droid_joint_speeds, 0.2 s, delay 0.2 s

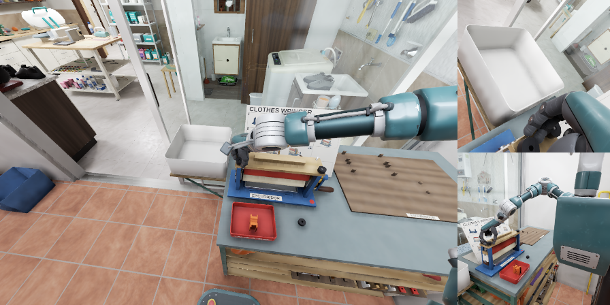R joints 117 30 -122 117 66 -44 68, 503 23 201, 0 0 -100, 85 53 0, 29, tips 15 25 125, 24 69 126, 7 69 125, -10 41 65, -21 39 59. Torso joints 780. Base. Camera 134 8 623, 69 10 -72, 14 -99 0

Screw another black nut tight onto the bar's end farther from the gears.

[-0.37, 0.22, 0.38, -0.33, 1.37, 0.01, -2.45, 0.70, 0.000, 0.000, 0.000, 0.000, 0.000, 0.000, 0.000, 0.000, 0.000, 0.000, 0.000, 0.000, 0.000, 0.000, 0.000, -0.001, 0.000, 0.000, 0.00]
